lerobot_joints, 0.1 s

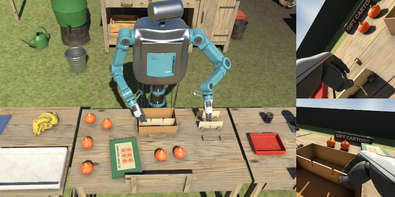R joints -9 17 -15 110 32 -47 24, 374 -112 70, 0 57 -82, 100 0 0, 4, tips 15 33 124, 16 61 126, 7 44 75. L joints 5 48 -28 118 11 -70 40, 405 314 109, 0 18 -98, -100 0 0, 21, tips 15 -29 124, 21 -65 125, 4 -64 126. Torso joints 425. Base. Camera 1632 -174 1468, -72 4 -69, 4 100 2
{"right_j1.pos": -9.2, "right_j2.pos": 17.5, "right_j3.pos": -15.2, "right_j4.pos": 109.6, "right_j5.pos": 31.9, "right_j6.pos": -46.6, "right_j7.pos": 24.4, "right_grip.pos": 4, "right_thumb_x.pos": 15.1, "right_thumb_y.pos": 33.3, "right_thumb_z.pos": 124.4, "right_index_x.pos": 15.9, "right_index_y.pos": 60.5, "right_index_z.pos": 125.7, "right_middle_x.pos": 6.5, "right_middle_y.pos": 43.6, "right_middle_z.pos": 74.6, "left_j1.pos": 4.8, "left_j2.pos": 47.8, "left_j3.pos": -27.6, "left_j4.pos": 118.5, "left_j5.pos": 10.9, "left_j6.pos": -69.7, "left_j7.pos": 40.4, "left_grip.pos": 22, "left_thumb_x.pos": 15.0, "left_thumb_y.pos": -28.8, "left_thumb_z.pos": 124.4, "left_index_x.pos": 20.9, "left_index_y.pos": -64.6, "left_index_z.pos": 125.1, "left_middle_x.pos": 4.0, "left_middle_y.pos": -64.3, "left_middle_z.pos": 125.6, "t1.pos": 424.5, "forward.pos": 0.0, "left.pos": 0.0, "turn_left.pos": 0.0}

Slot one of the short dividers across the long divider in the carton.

{"right_j1.pos": -9.2, "right_j2.pos": 17.5, "right_j3.pos": -15.2, "right_j4.pos": 109.6, "right_j5.pos": 31.9, "right_j6.pos": -46.6, "right_j7.pos": 24.4, "right_grip.pos": 4, "right_thumb_x.pos": 15.1, "right_thumb_y.pos": 33.1, "right_thumb_z.pos": 124.5, "right_index_x.pos": 15.2, "right_index_y.pos": 61.2, "right_index_z.pos": 124.9, "right_middle_x.pos": 6.5, "right_middle_y.pos": 43.6, "right_middle_z.pos": 74.7, "left_j1.pos": 3.8, "left_j2.pos": 46.2, "left_j3.pos": -28.5, "left_j4.pos": 114.3, "left_j5.pos": 8.6, "left_j6.pos": -65.5, "left_j7.pos": 40.5, "left_grip.pos": 21, "left_thumb_x.pos": 15.6, "left_thumb_y.pos": -28.8, "left_thumb_z.pos": 124.4, "left_index_x.pos": 20.9, "left_index_y.pos": -64.6, "left_index_z.pos": 125.0, "left_middle_x.pos": 3.9, "left_middle_y.pos": -64.4, "left_middle_z.pos": 125.1, "t1.pos": 424.5, "forward.pos": -0.2, "left.pos": -0.2, "turn_left.pos": 0.0}
